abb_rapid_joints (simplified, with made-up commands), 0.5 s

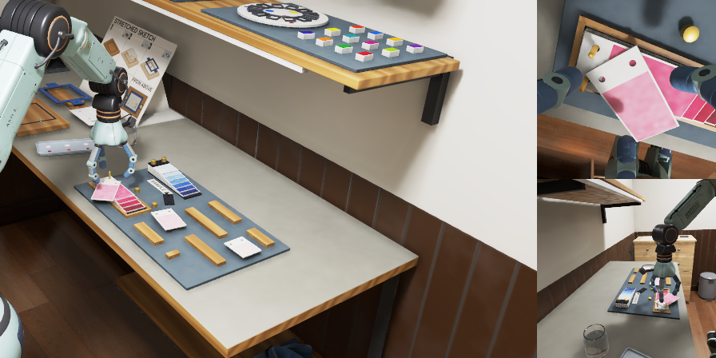R joints -40 28 95 -6 51 135, 390 334 66, -1 0 -100, -2 -100 0, 77, tips 0 -47 146, 40 23 146, -40 23 147. Torso joints 274. Base. Camera -144 -1111 833, 53 72 -44, 83 -54 10
MoveAbsJ [-39.8,28.2,94.8,-6.2,51.3,134.8], v10, fine, tool0;
g_MoveTo 76.5;
Set_thumb [0.0,-46.5,146.3];
Set_index [40.1,23.1,146.3];
Set_middle [-40.0,23.0,146.8];
Set_torso [274.3];
Set_base [0.0,0.0,0.0];

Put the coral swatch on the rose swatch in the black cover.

MoveAbsJ [-39.9,28.1,95.1,-6.1,51.0,154.2], v10, fine, tool0;
Set_thumb [0.0,-45.8,146.2];
Set_index [40.2,23.2,146.2];
Set_middle [-40.1,22.9,146.7];
Set_base [-0.2,-0.1,0.0];
